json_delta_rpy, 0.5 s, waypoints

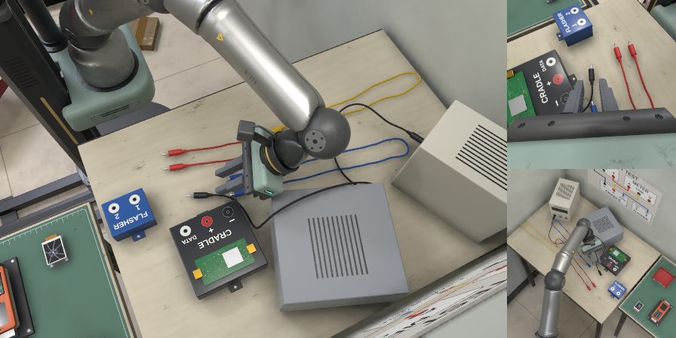R 165 -523 69, -66 27 -70, 37 93 0, 23. Base. Camera 80 -816 757, 19 38 -90, 91 -42 1

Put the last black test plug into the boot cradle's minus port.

{"arm": {"position": {"x": -38.2, "y": 13.9, "z": -54.9}, "rotation": {"roll": -0.2, "pitch": -0.4, "yaw": -0.5}}, "base": {"forward": 0.2, "left": 0.0, "turn_left": 0.0}}
